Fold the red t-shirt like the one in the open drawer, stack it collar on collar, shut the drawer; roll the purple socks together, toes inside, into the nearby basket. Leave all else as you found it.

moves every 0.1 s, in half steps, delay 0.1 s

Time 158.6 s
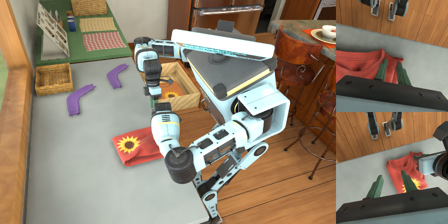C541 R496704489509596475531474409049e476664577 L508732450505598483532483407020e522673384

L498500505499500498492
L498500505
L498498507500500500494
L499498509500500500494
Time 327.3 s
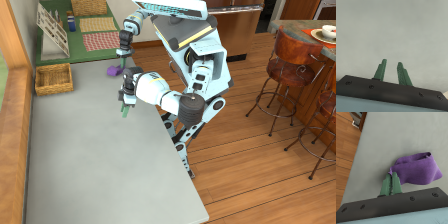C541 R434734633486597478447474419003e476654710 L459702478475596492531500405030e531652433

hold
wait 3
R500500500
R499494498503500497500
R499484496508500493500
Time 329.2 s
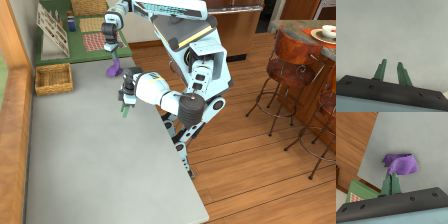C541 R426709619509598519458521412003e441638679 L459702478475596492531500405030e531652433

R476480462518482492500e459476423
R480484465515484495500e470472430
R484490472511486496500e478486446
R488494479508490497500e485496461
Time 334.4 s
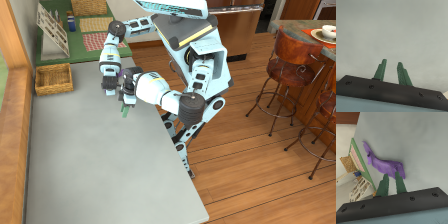C541 R427724561481569570518573434018e437649591 L459702478475596492531500405030e531652433

R504460492484506495503
R503462501482510496500
R499472511480512496500
R497476522479516494500
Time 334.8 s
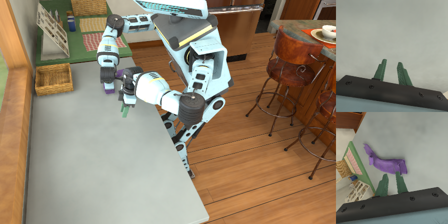C541 R427716560487577562516563424021e433642599 L459702478475596492531500405030e531652433

R495476535480518496504
R494480544478520499500e477472582
R494484551478522499500e482472589
R491486556480524498500
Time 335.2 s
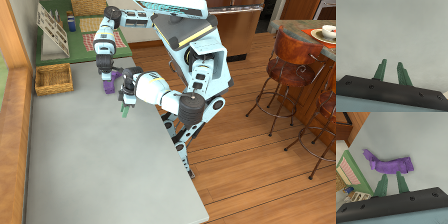C541 R426711568497587549505549413025e429636617 L459703478475597492531500405030e531652433

R492486558480524498504
R494492557481522500500
R493496555482522502500
R495500553482522504500
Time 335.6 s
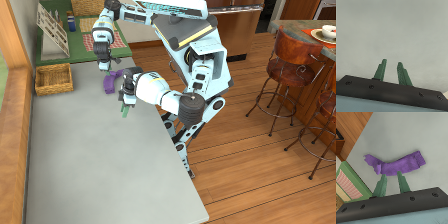C541 R424709581504593535490536407029e427634638 L459702478475596492531500405030e531652433

R496500550482520504504
R500500551482520504500
R505502551483520506500
R507504552483520506500
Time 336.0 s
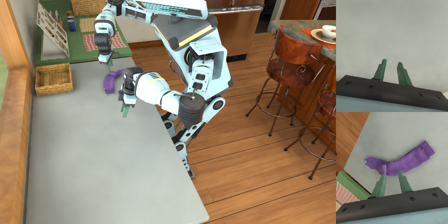C541 R424709592506598521474522406033e431635658 L459702478475596492531500405030e531652433

R512506555483522506503e532506588
R515506556483522506500e539508590
R517508556484522508500e547514588
R517510557484522508500e553518588
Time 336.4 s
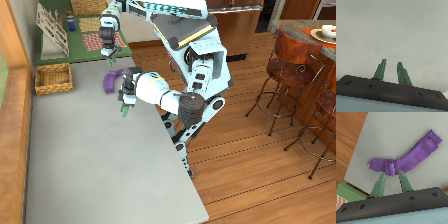C541 R426710605503600507458508410036e440637677 L459702478475596492531500405030e531652433

R517510556485520507503
R517512549487518506500
R516510541489516506500
R513508532493512504500
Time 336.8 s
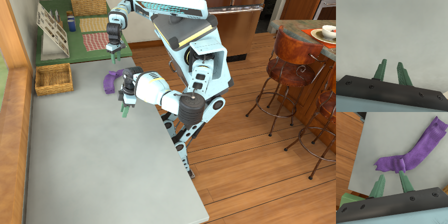C541 R430712616498600496444496417039e452642693 L459702478475596492531500405030e531652433

R507506521495508504500
R503504509
hold
hold
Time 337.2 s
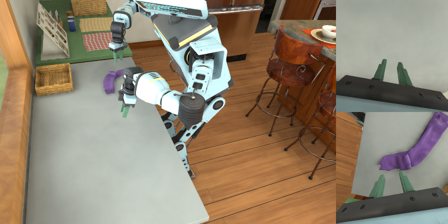C541 R431713620495600493441491420039e456644697 L459702478475596492531500405030e531652433

R506506504500500500503
R514512510
R523520513
R529526516499498503500
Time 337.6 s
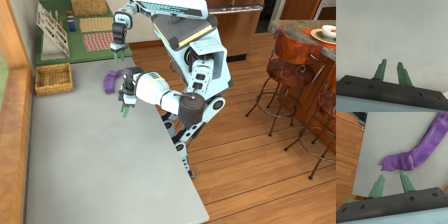C541 R434716622495600493441491420042e458646699 L459702478475596492531500405030e531652433

R524530515
R518532511
R511536507
R503538503
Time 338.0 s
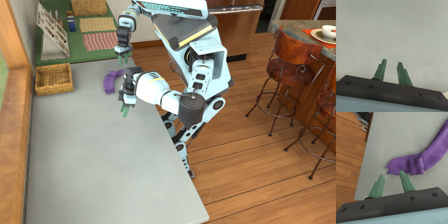C541 R438723625494600492441490420042e461649701 L459702478475596492531500405030e531652433

R500540500
R500540500
R500532500
R500522500
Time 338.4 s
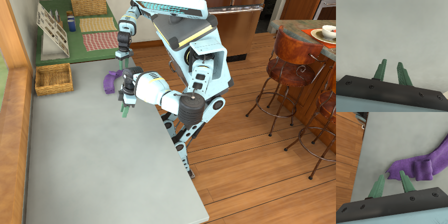C541 R438732625494600493441491420042e459651700 L459702478475596492531500405030e531652433

R500512500
hold
hold
R500500500500500500497
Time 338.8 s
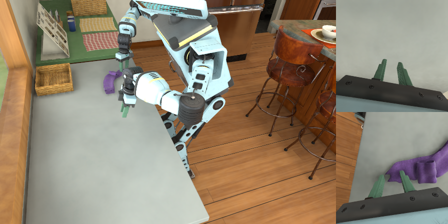C541 R438733625494600492441490420042e459651699 L459702478475596492531500405030e531652433

R500500500500500500496
R500502500
R500502500500500500503
R500502500
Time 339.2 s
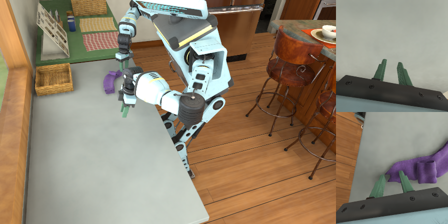C541 R438734625494600492441490420039e459651699 L459702478475596492531500405030e531652433

R500504500
R500504500
R500504500
hold
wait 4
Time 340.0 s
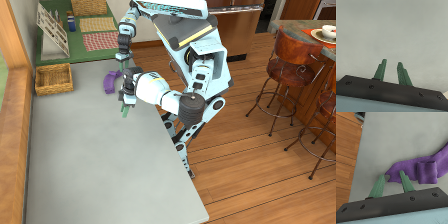C541 R438734625494600493441491420041e458651699 L459702478475596492531500405030e531652433

R497504499498498501493
R497504497
R496504495498500501490
R496502495
R496502495500500500496
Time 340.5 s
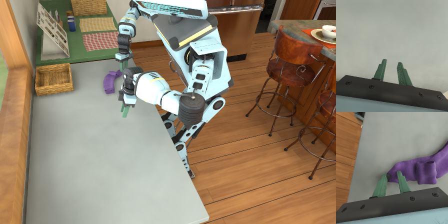C541 R438734624494599492442490419028e458651699 L459702478475596492531500405030e531652433

R496502493498500501500
R496502495497500503495
R496502495497500503500
R496502495497500503493
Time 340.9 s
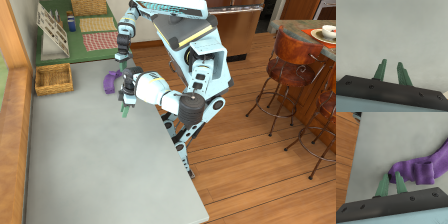C541 R437734623493599491442488419019e458651698 L459702478475596492531500405030e531652433

R496502495493500504500
R496502493493500504494
R496502493495500504494
R496502495497500503500
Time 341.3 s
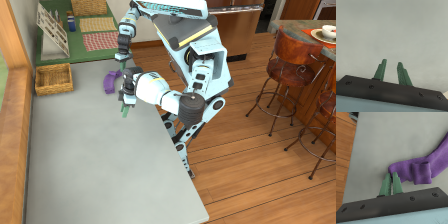C541 R436734622490599487443484420005e459652699 L459702478475596492531500405030e531652433

R497502497
hold
hold
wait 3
R500498500501500497500
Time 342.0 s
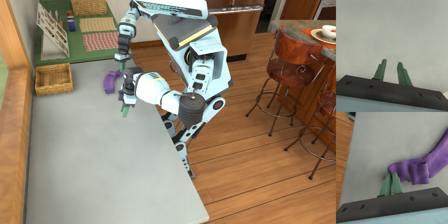C541 R435734621490598486443482420005e459652699 L459702478475596492531500405030e531652433

R500496500503500497500
R499494498503500497500
R499490498503500497500
R500488500505500496500
